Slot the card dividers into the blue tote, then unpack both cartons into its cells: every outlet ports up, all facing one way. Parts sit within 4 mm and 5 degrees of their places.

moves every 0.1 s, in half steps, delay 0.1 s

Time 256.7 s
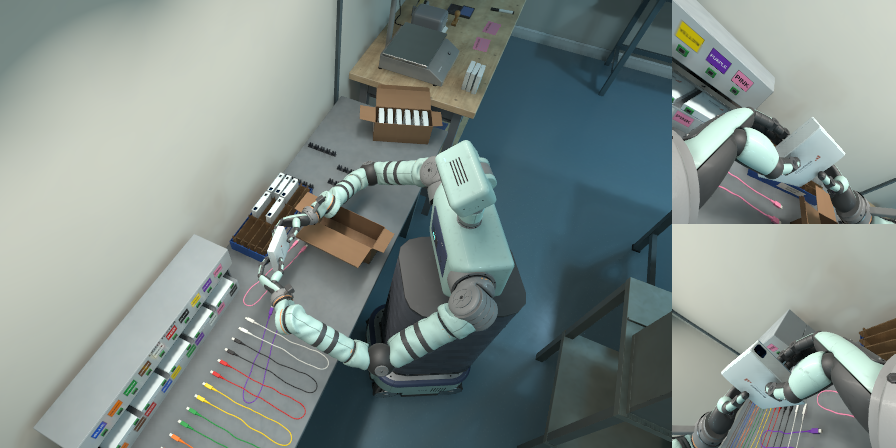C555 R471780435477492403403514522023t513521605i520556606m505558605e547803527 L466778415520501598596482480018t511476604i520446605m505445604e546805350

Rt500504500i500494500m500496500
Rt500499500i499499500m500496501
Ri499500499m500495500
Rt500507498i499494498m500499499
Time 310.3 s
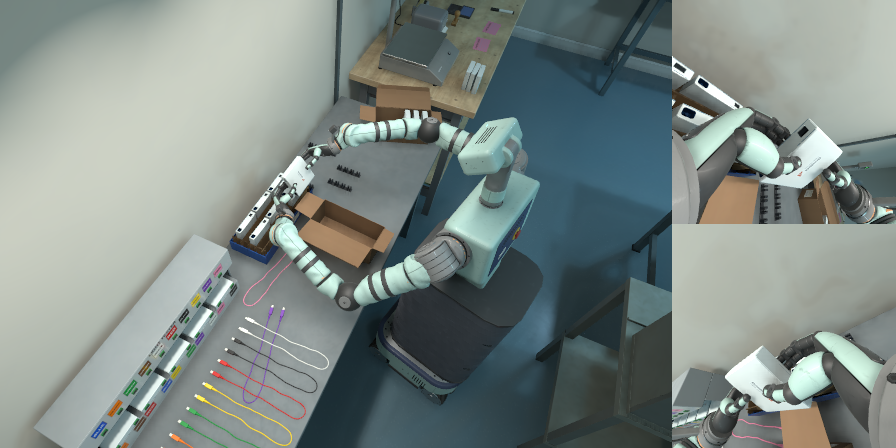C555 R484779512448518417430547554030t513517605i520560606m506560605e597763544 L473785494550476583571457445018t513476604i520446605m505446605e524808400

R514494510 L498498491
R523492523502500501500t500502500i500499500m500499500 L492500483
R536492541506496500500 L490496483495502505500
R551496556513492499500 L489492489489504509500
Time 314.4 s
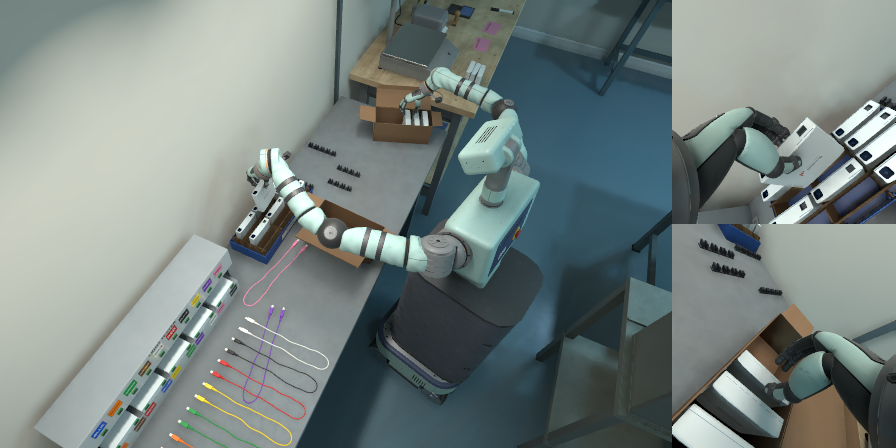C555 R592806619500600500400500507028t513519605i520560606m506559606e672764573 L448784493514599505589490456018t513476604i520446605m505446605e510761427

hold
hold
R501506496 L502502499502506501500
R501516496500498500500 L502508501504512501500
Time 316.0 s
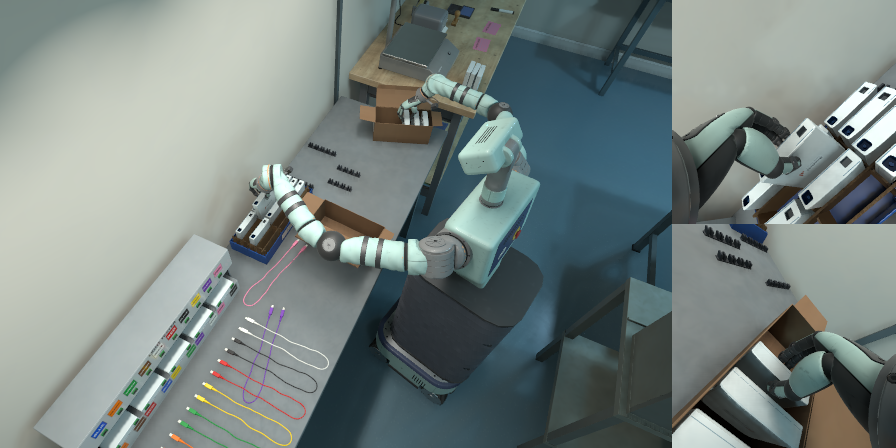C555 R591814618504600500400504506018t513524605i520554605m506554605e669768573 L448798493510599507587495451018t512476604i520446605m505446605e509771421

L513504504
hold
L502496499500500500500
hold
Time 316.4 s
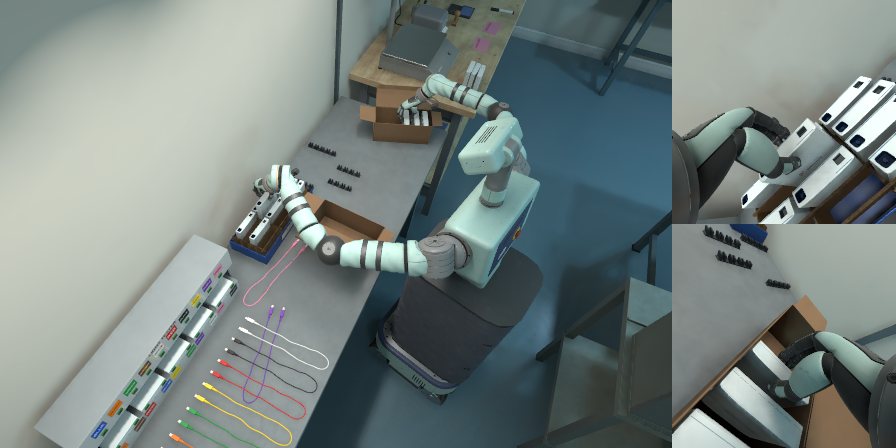C555 R591814618503600500400503506018t513524604i520554606m505555605e669768573 L450800494504600503587498451018t512476604i520446605m505446605e509773420

hold
R501482498 L505508497497498503500
R502466499 L506520500496496505500
R503444497 L506528502494496507500
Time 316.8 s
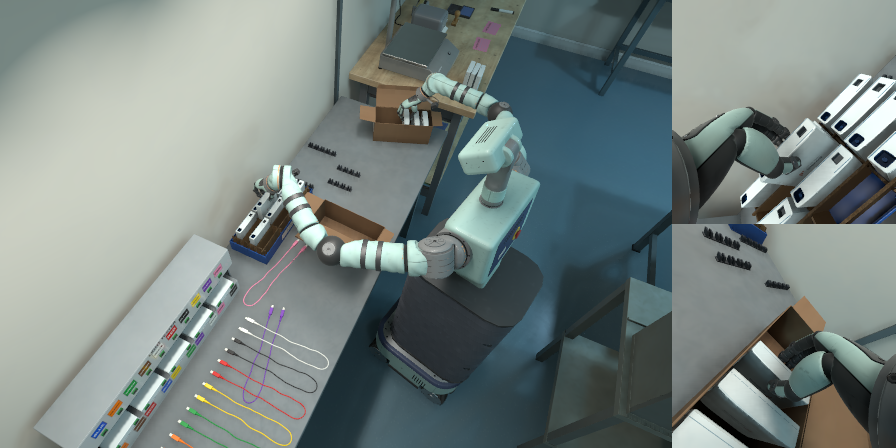C555 R591812618504600500400504506018t513524604i520555606m505555605e669768573 L450802494502600502588499452018t512476604i520446605m505446605e509773420

R501422496 L506532502493496509500t502486496
R501408496 L504526499
R499404496 L503518497499498502500t502489497i499506498m500505498
R496416493498502499500 L503508497t500496499i500502499m500502499
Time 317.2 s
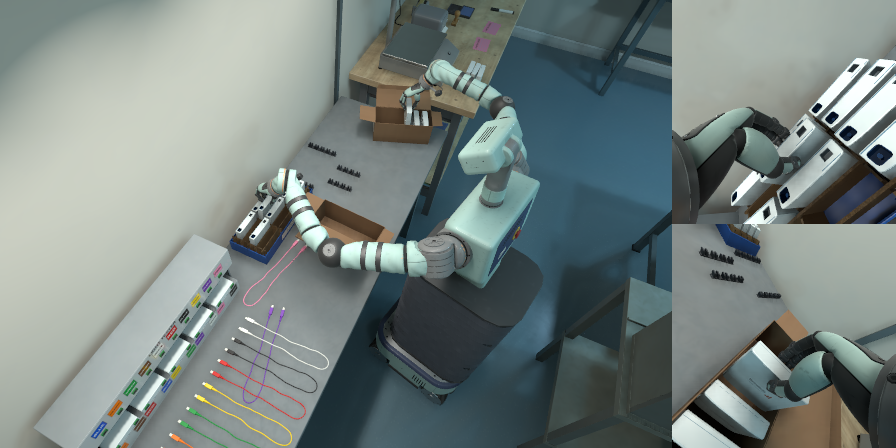C555 R591796618503600500400503506018t513524604i520555606m505555605e669761574 L451809494498600499589501454018t512476604i520446605m505446605e510776420

R490432485496502501500 Lt500501500i500499500m500499500
R473456470489506501500 Lt500501500i500499500
R455478454483510502500 Lt500502500i500498500m500498500
R438490439477514502500e464496503 Lt500503500i500497500m500497500
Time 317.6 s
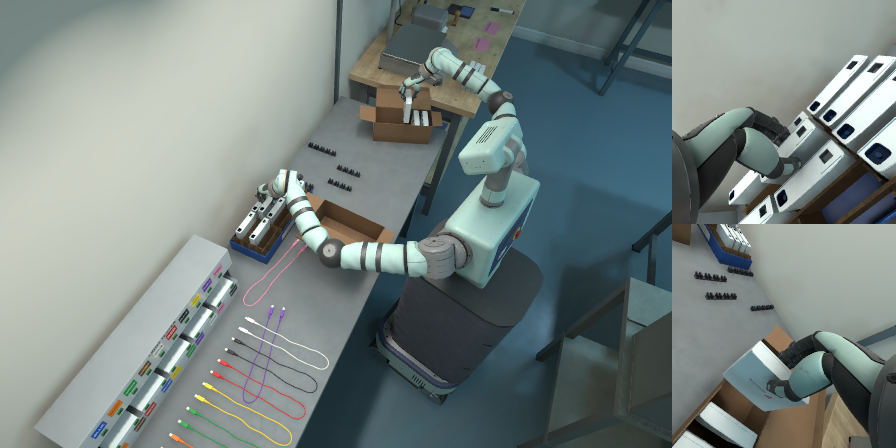C555 R586784614503600494401504509018t513524604i520555606m505555605e666756574 L451809494498600499589501454020t512477604i520444605m505445605e510777420

R428492430472516503500e460498501 L501494496t500506500i500493500m500493500
R425492425472518505500e460502501 L501484496t500507500i500492500m500493500
R427494426472518505500 L501474496501500498500t500507500i500493500
R427494426470516504500 L503466497503500497500t500504500i500497500m501499500
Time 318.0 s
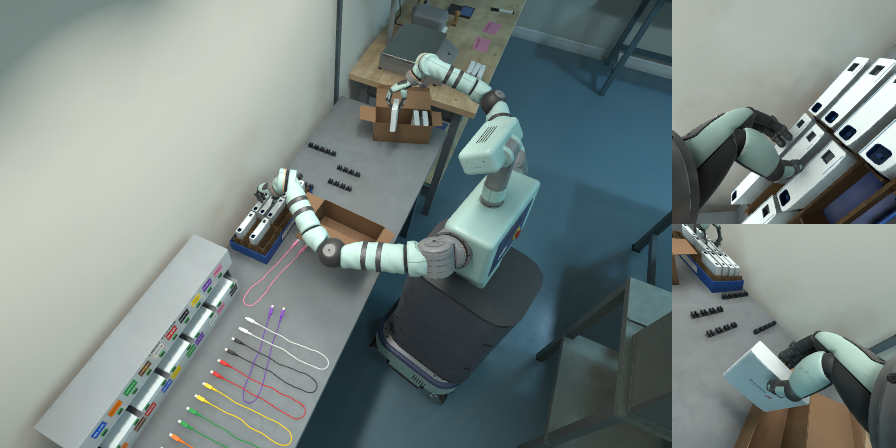C555 R570783598499596474402505521018t513524604i520555606m505555605e659755574 L451808494498600499589501454032t512482604i520438605m505438605e510776420

R427494426470516502500 L505466495508498494500t500500501i500501500
R427496426472518503500 L507474491514496487500t500499500
R427494426472518505500 L507482489520496481500t500498500
R427494426472518505500 L509484490523496477500i500501500
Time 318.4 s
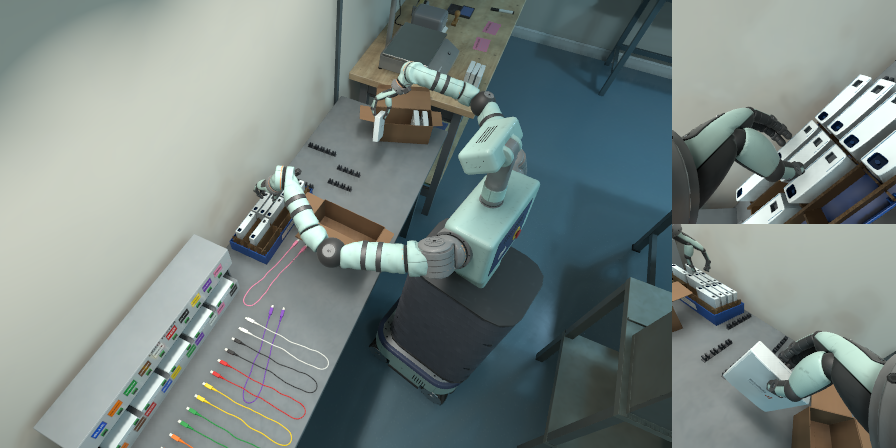C555 R554782582493588454406509532018t513524604i520555606m505555605e650756574 L452802494505600506590498456033t512484605i520438605m506438605e510774419

R427496426472516505500t501515495i498491497 L509484490525494476500
R427496426472516505500 L510484488525494476500
R429496426470518502500 L511486489525494476500
R429496426472518503500e447504483 L511486489525494476500
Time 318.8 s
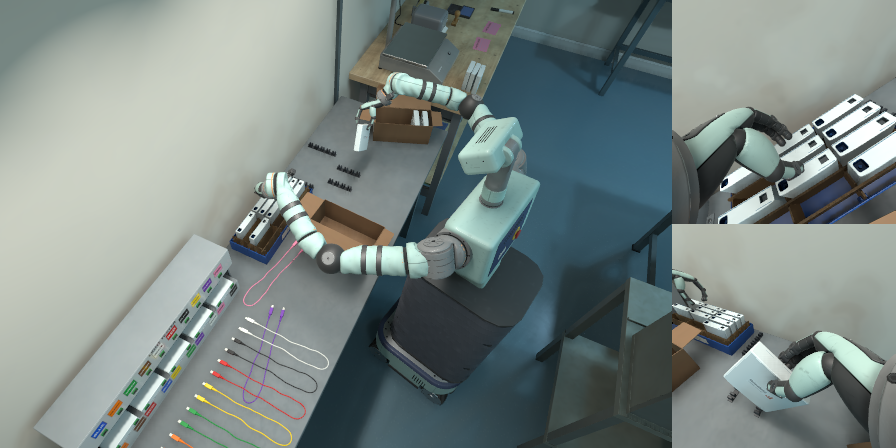C555 R537782565484576437410516541018t512524604i520554605m505554605e639759572 L454799493522594525590490459032t512483604i520438605m506438605e509775415

R429494426472518505500 L511486489526494474500
R428496428472518505500 L511486489526494474500
R428496428472518505500 L511488489525494476500
R429496426472518505500 L513486491525494476500
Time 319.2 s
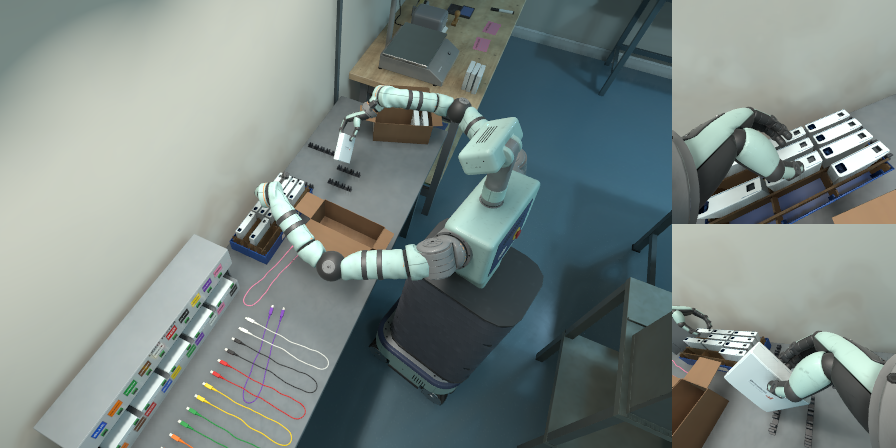C555 R520781548474560425416524549018t512524604i520554605m505554605e628760568 L457796491537582544590481460032t512483604i520438605m506438605e510778410

R429496426472518503500 L513486491525496476500
R431496427472518503500 L513488491525496476500
R431498427472518505500 L513488491526494474500
R429498426472518505500e439506452 L513488491526494474500
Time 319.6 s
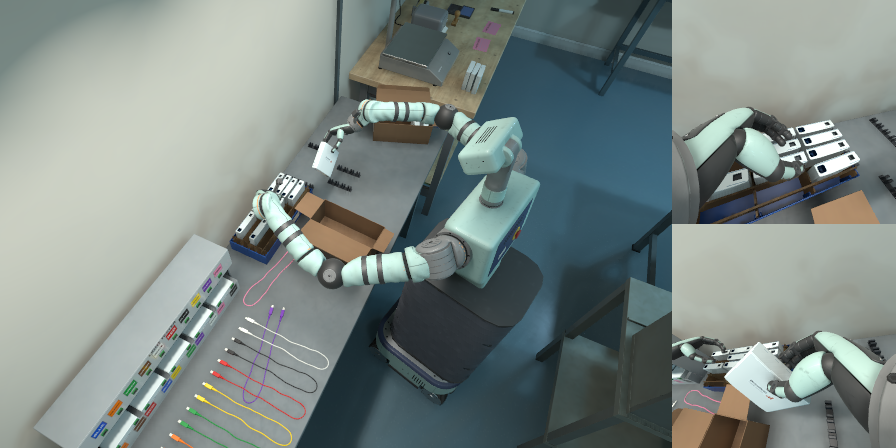C555 R504780532463543418422534553018t512524604i520554605m505554605e615762561 L459794490549563560587472459032t512483604i520438605m506438605e510781405

R431496427472518505500 L515488492525494476500
R438496433474516503500 L514488494525494476500
R445496443479514502500 L514488494525494476500
R462496458482512503500 L516486494525494476500
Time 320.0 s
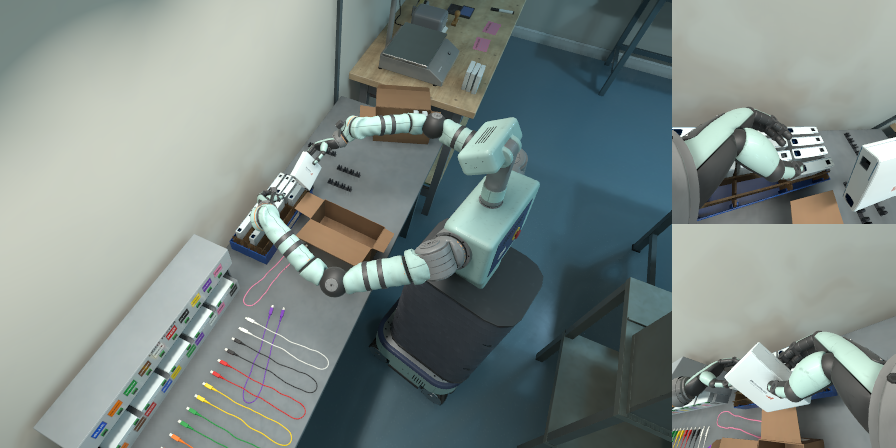C555 R488780516453525416428544554018t512524604i520554605m505554605e602763550 L461791488555540573583464457032t512483604i520438605m506438605e512786401

R478496475489508503500 L516488494525496476500
R492496490 L516488494525496476500
L516488494525494476500
R504498501500502500500 L516488494526494474500
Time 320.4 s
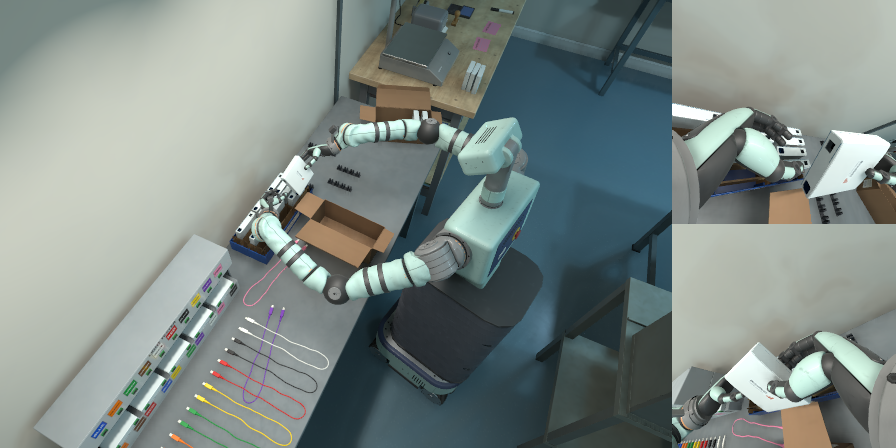C555 R483779511448518416430547554018t512524604i520554605m505554605e597764543 L464788487557515581578458453032t512483604i520438605m506438605e515792398

L516488494525494476500
R504496499 L514490494523494477500
L512490495520496481500
R506496500 L509492496516498488500
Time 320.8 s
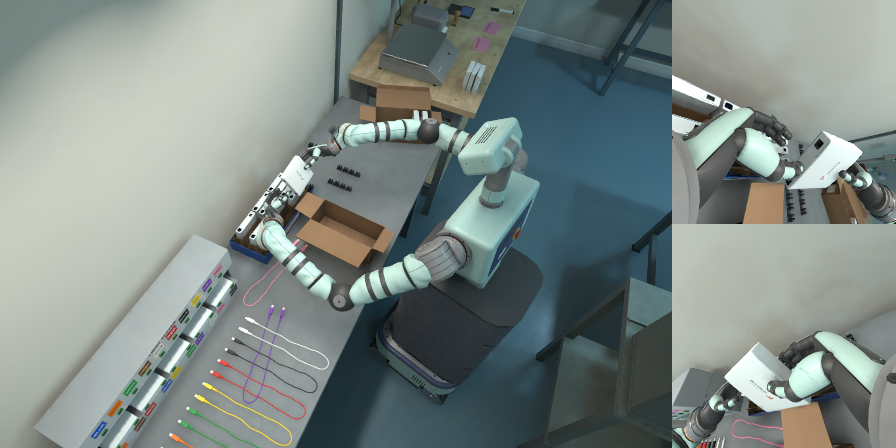C555 R483779511448519417430547554018t512524604i520554605m505554605e597764543 L467786486554490584572454448032t512483604i520438605m506438605e519799396

L509494498510498492500
L506494500
L506496502501500498500
hold
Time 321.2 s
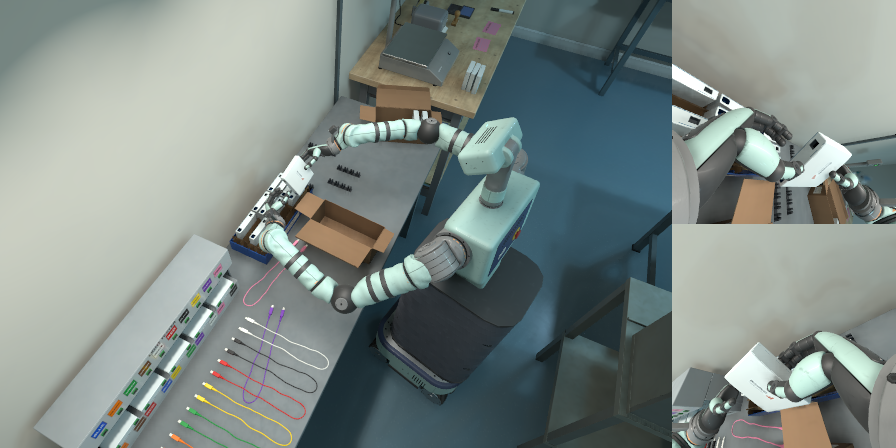C555 R483779511448519417430547554018t512524604i520554605m505554605e597763543 L467785486552482583570454446032t512483604i520438605m506438605e521802395

hold
L502496499
hold
hold
hold
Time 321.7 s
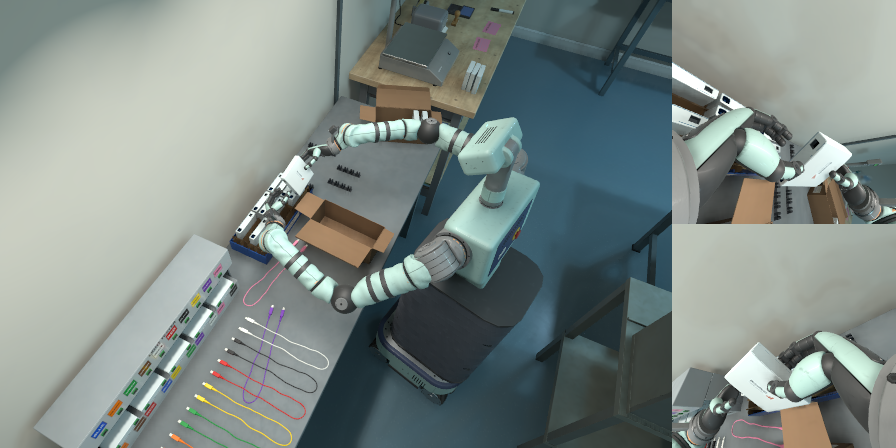C555 R483779511448519417430547554018t512524604i520554605m505554605e597763543 L467785486552482583570453446032t512483604i520438605m506438605e521802395

R506496502 L504494501
R508496502 L505494504
hold
hold
hold
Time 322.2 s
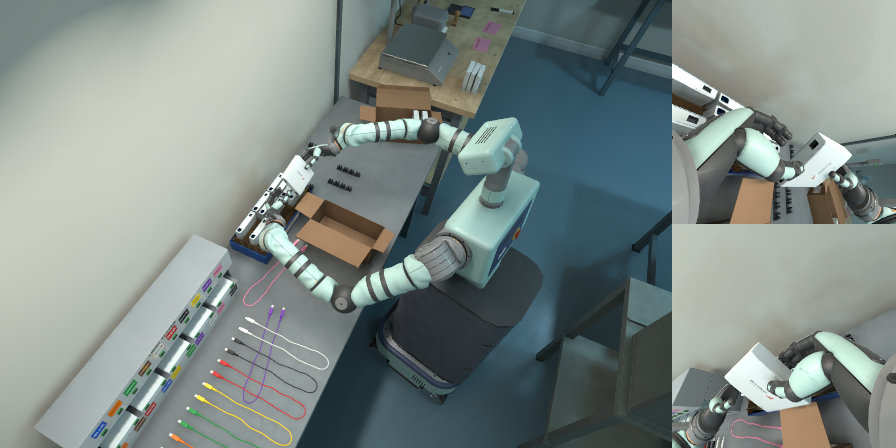C555 R484779512448519417430547554018t512524604i520554605m505554605e597764544 L468785486552482583570453446032t512483604i520438605m506438605e521802396

L512498508502498499500
L520500516505494497500
L527498522507494498500
L530496527507496498500t500498500i500503500m500503500
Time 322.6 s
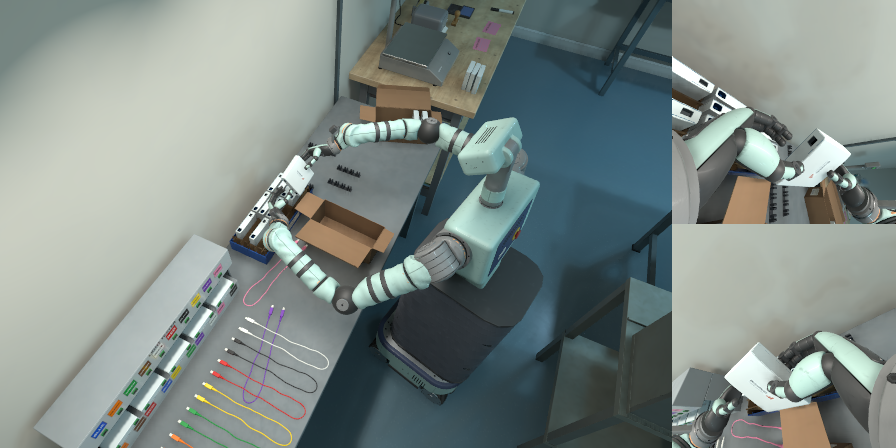C555 R483779512448519417430547554018t512524604i520554605m505554605e597764544 L470785489550479584571453447032t512483604i520438605m506438605e522804395

L524494527t500496500i500505500m500505500
R506496500 L516492523t500496500m500505500
L511492513500498500500t500496500i500505500m500505500
Lt500496500i500505500m500505500
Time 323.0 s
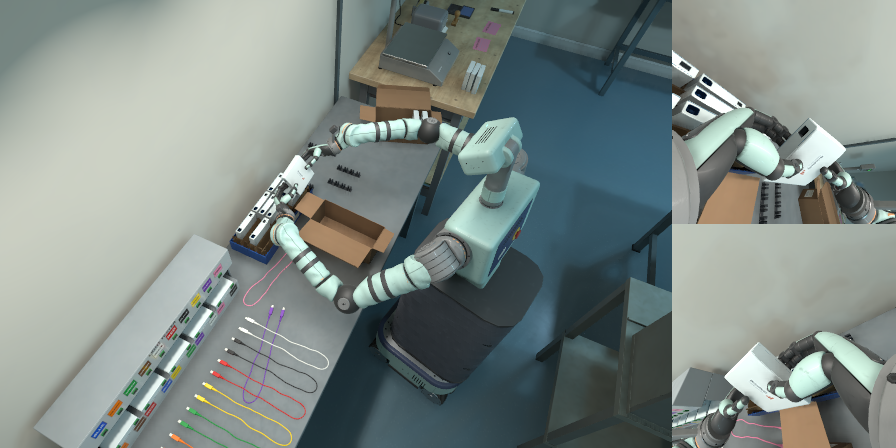C555 R484779512448519417430547554018t512524604i520554605m505554605e597763544 L474785494548476584571454447025t512480604i520442605m506442605e523806397

L504496499500500500500t500496500i500505500m500505500
Lt500501500i500503500m500505500
Lt501495499m500502499
Lt501489497i499504498m499504497
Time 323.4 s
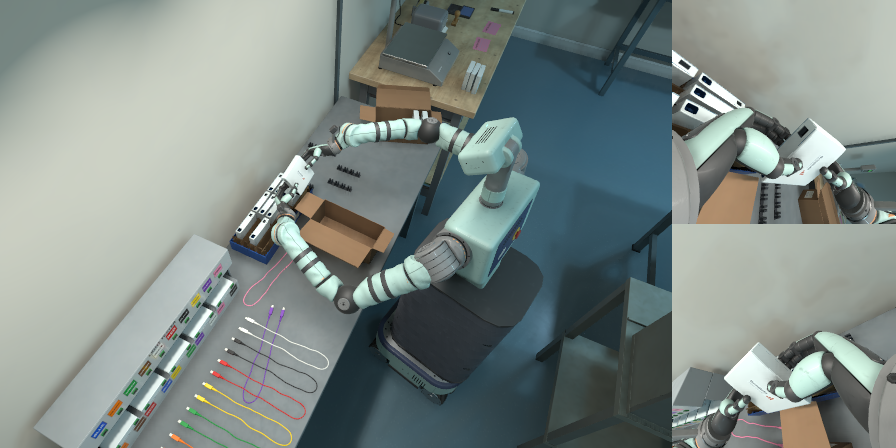C555 R484779512448519417430547554018t512524604i520554605m505554605e597763544 L474785494548477585571454447020t512479605i520446606m506446606e523806397

Rt502511497i499493498m500495498 Lt502483495i499506498m499505497
Rt500504499i500498499m500498499 Lt501485496
Rt500499500i500501500m500501500 Lt501485496i499507498m500507498
Rt500499500 Li499508498
Rt500499500i500502500m500502500 Lt501486496m500508497
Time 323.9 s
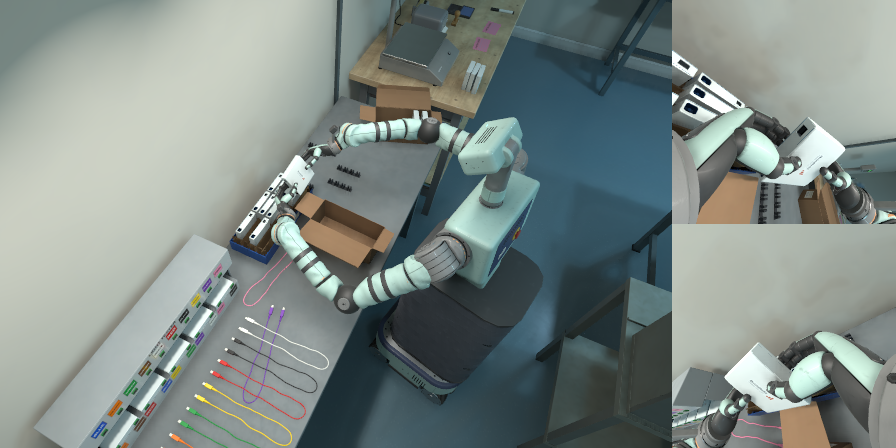C555 R484779512448519417430547554020t512523604i520555605m505555605e597763544 L474784494548477585571454447018t513477604i520446605m505446605e523806397

Rt500498500i500503500m500503500
Rt500496500i500505500m500505500
Rt501496500
hold
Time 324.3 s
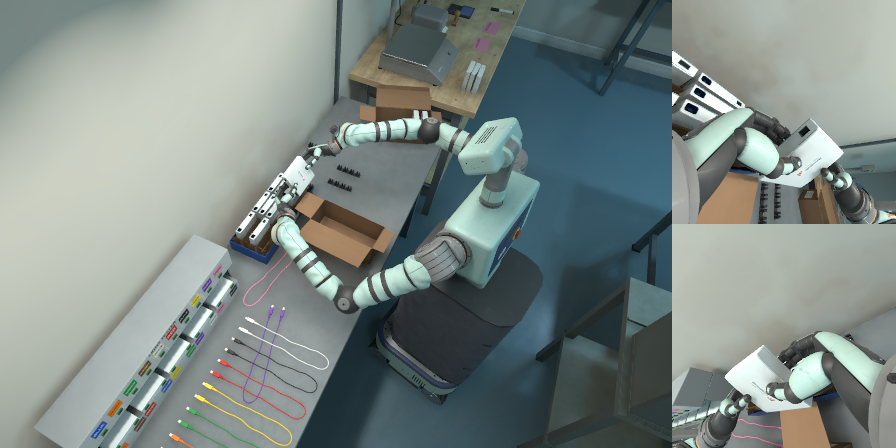C555 R484779512448519417430547554025t511520604i520558605m505558605e597763544 L474785494548477585571454447018t513477604i520446605m506446605e523806397

R504496499t501499500
R506496502 L502496499
R512494510 L497498489
R521492522t500501500 L491500481499500502500
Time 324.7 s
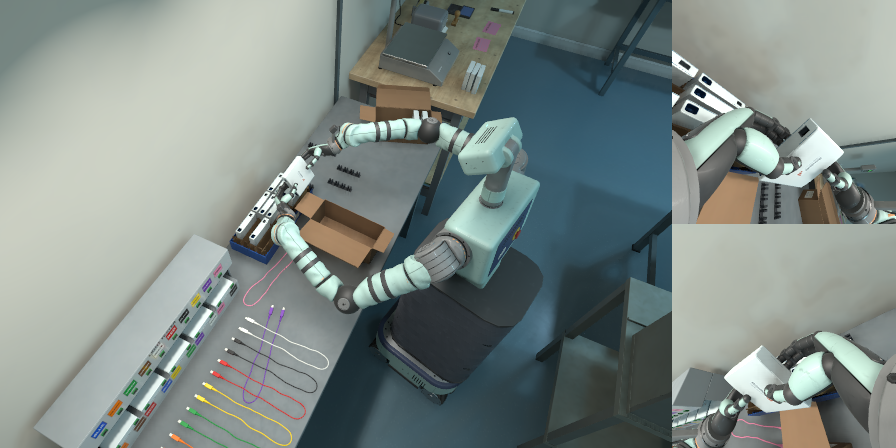C555 R484779512448519417430547554030t512518604i520561605m505561605e597763544 L474785494548477585571454447018t513477604i520446605m506446605e523806397

R535492539504498499500i500499500m500499500 L487496480494502507500
R552496554511494499500 L486492482489504509500
R566502562519488499500 L483486485481506516500
R576508564525484499500e557504549 L479480486478506521500
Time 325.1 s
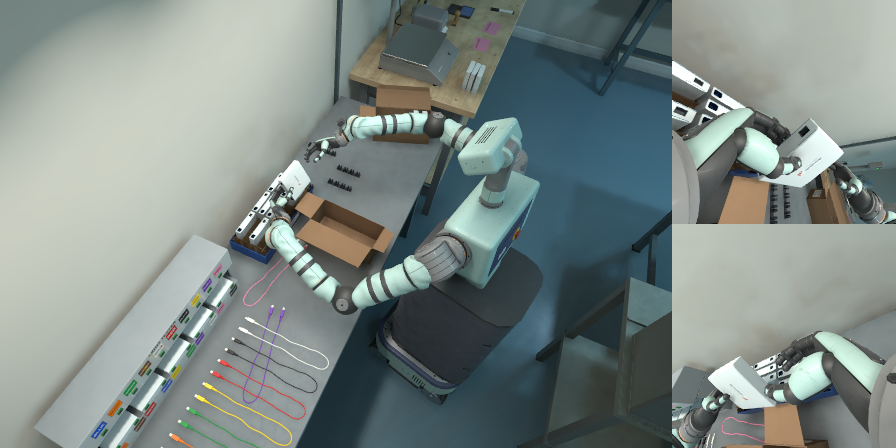C555 R492779522450524417429544555029t512519604i520560605m505560605e604764551 L470785489551484585572454448018t512477604i520447605m506446605e522804395

R579510566527484499500e559500548 L477478485475506522500
R579512566527482499500e559504541 L477478485473506522500
R579514566528482497500 L477478485473508524500
R579512566528482497500 L477480485475508524500
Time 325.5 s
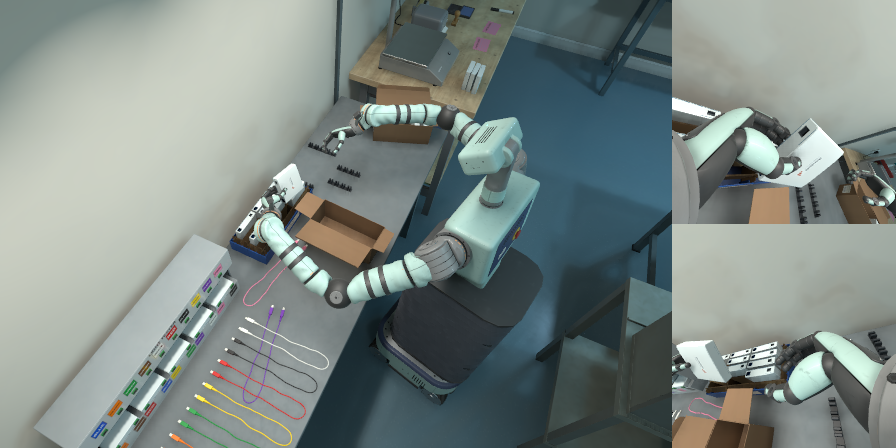C555 R509783536460541418423533554028t512519604i520560605m505560605e617764562 L464782486556510583577457453018t512477604i520447605m506446605e516793395

R581514566528482497500 L477482485475508524500
R579514566528482497500 L477484485473506524500
R579512566530482498500 L477488485473506524500
R579514566530482498500 L479490486473508524500
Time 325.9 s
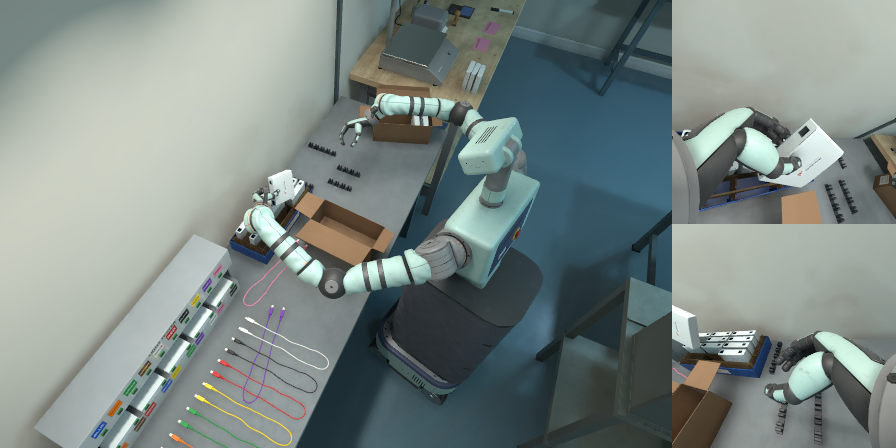C555 R525787551471558424417524550028t512519604i520560605m505560605e631764569 L459780482556536575582462456018t512477604i520447605m506446605e511782398

R580514564528484497500 L479490486473508524500
R577512565528484497500 L479490486475506524500
R578512563528482497500 L478492488475506524500
R578514563528482497500 L478492488473508524500
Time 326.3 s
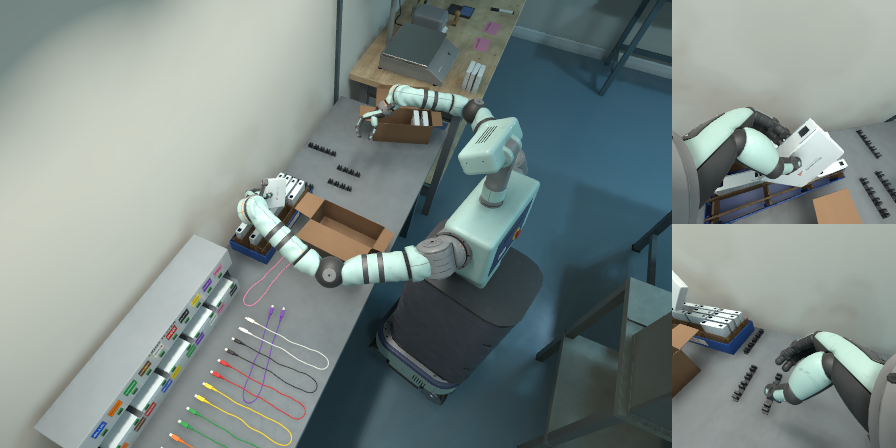C555 R543791566481574436411514543028t512519604i520560605m505560605e644764573 L453779479552559562585469458018t512477604i520447605m506446605e509773402

R578514563528484497500 L479494486473508524500
R578514563528484497500 L479494486475508524500
R578514563528484497500e548492501 L479496486475508524500
R578514563528484497500 L481500486473506524500
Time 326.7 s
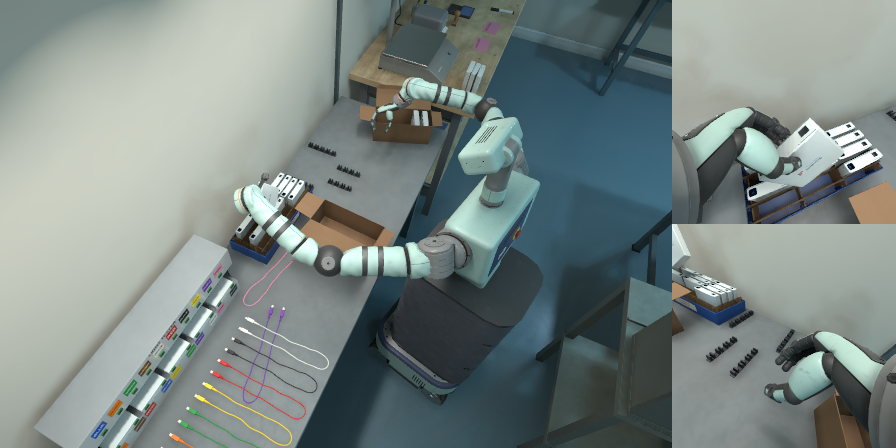C555 R557795579488585449407508536028t512519604i520560605m505560605e656764574 L448780476545576547587474459018t512477604i520447605m506446605e508766407

R579514561528484497500 L480502488473506524500
R579514561528484497500 L478504488475508524500
R576516563528484497500 L479506486475508524500
R576516563528484497500 L481508486475508524500
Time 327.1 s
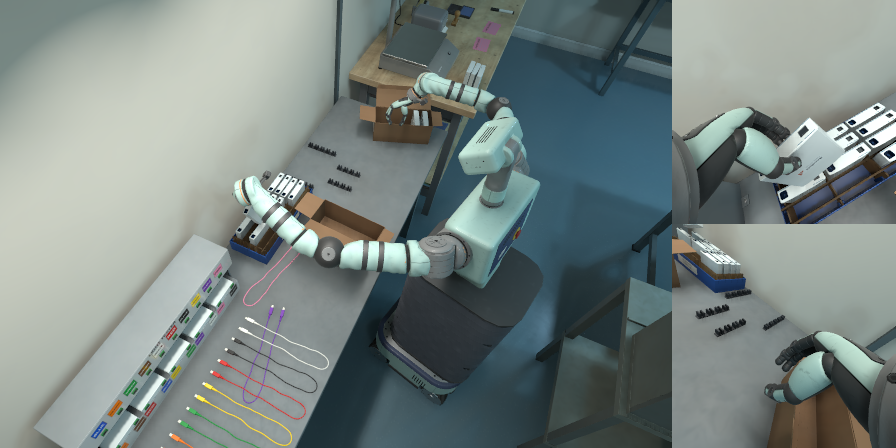C555 R577799596495595469403502524028t512519604i520560605m505560605e667763574 L442782472530592525589483458018t512477604i520447605m506446605e507762412

R579514561528484497500 L482506489475506522500
R577514559528484497500 L486506490480506519500
R571514553526486497500 L490502491486504515500
R560512546521488498500 L494500492492502508500
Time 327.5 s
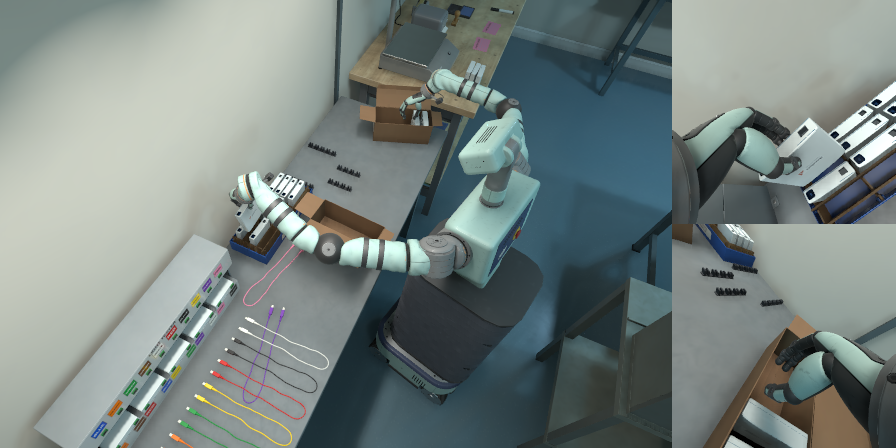C555 R591803609498599487401500513028t512519604i520560605m505560605e676763572 L437784470518598509589488456018t512477604i520447605m506446605e507760414

R543508533517490498500 L499498496495500503500
R528504520511494499500 L501498496498500501500
R514500508
hold
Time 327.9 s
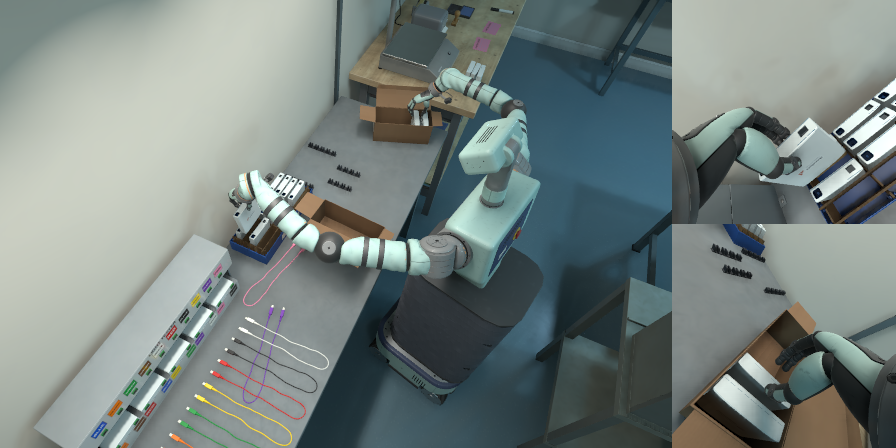C555 R601806618500600499400500506028t512519604i520560605m505560605e680763571 L436784469514599504589489456018t512477604i520447605m506446605e508760415

R501496498
R501496498
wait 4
R499498496502500501500 L503498497
hold
R499496496
